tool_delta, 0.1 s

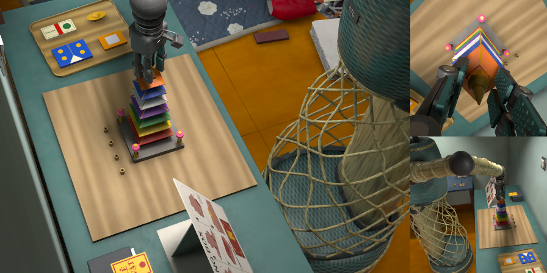R -62 1160 966, -1 100 -1, -55 -1 -84, 37. Camera 1478, 6 83 55, 100 -7 0

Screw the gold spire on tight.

R500500500500500449500
